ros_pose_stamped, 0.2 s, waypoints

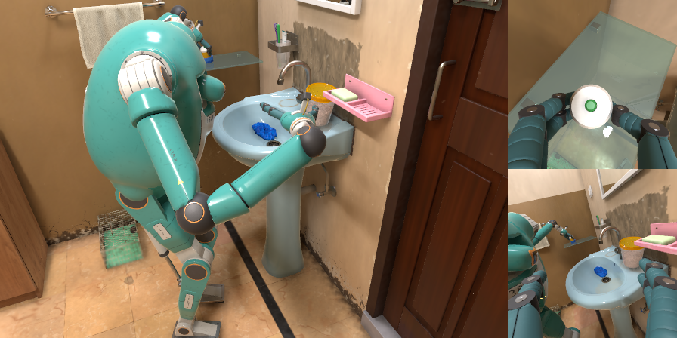R 387 -102 1023, -13 99 -7, 97 11 -21, 126, tips 0 -75 146, 12 74 147, -12 74 147. L 46 731 980, 36 44 -82, 78 -62 1, 31, tips 0 24 144, 12 -25 146, -12 -25 146. Base. Camera 310 -1084 1434, -3 85 -53, 100 1 -4
right_pose: {position: {x: 0.3871, y: -0.1021, z: 1.0230}, orientation: {x: -0.539, y: -0.495, z: -0.394, w: 0.556}}
right_gripper: {position: 0.1261}
right_thumb: {thumb_x: 0.0000, thumb_y: -0.0749, thumb_z: 0.1456}
right_index: {index_x: 0.0115, index_y: 0.0736, index_z: 0.1467}
right_middle: {middle_x: -0.0115, middle_y: 0.0736, middle_z: 0.1467}
left_pose: {position: {x: 0.0458, y: 0.7305, z: 0.9796}, orientation: {x: -0.859, y: -0.414, z: -0.271, w: 0.128}}
left_gripper: {position: 0.0311}
left_thumb: {thumb_x: 0.0000, thumb_y: 0.0236, thumb_z: 0.1440}
left_index: {index_x: 0.0115, index_y: -0.0248, index_z: 0.1459}
left_middle: {middle_x: -0.0115, middle_y: -0.0246, middle_z: 0.1456}
base: {forward: 0.0000, left: 0.0000, turn_left: 0.000}

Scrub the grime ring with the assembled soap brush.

right_pose: {position: {x: 0.3872, y: -0.1020, z: 1.0233}, orientation: {x: -0.539, y: -0.495, z: -0.394, w: 0.556}}
left_pose: {position: {x: 0.0510, y: 0.7262, z: 0.9896}, orientation: {x: -0.863, y: -0.407, z: -0.272, w: 0.125}}
left_gripper: {position: 0.0161}
left_thumb: {thumb_x: 0.0000, thumb_y: -0.0037, thumb_z: 0.1321}
left_index: {index_x: 0.0115, index_y: -0.0008, index_z: 0.1369}
left_middle: {middle_x: -0.0115, middle_y: -0.0016, middle_z: 0.1376}
